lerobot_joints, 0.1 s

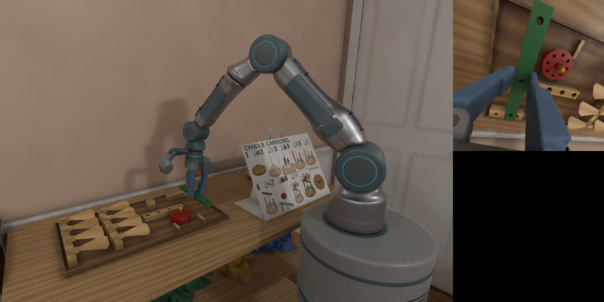R joints -30 37 101 9 39 18, 511 309 82, 0 11 -99, -10 99 11, 25. Torso joints 154. Base. Camera -388 686 507, 83 -49 -25, -51 -86 0
{"j1.pos": -30.3, "j2.pos": 36.6, "j3.pos": 101.3, "j4.pos": 8.8, "j5.pos": 39.3, "j6.pos": 17.9, "grip.pos": 28, "t1.pos": 153.5, "forward.pos": 0.0, "left.pos": 0.0, "turn_left.pos": 0.0}

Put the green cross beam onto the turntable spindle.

{"j1.pos": -29.1, "j2.pos": 36.1, "j3.pos": 101.3, "j4.pos": 8.9, "j5.pos": 40.1, "j6.pos": 14.6, "grip.pos": 0, "t1.pos": 153.5, "forward.pos": 0.0, "left.pos": 0.0, "turn_left.pos": 0.0}
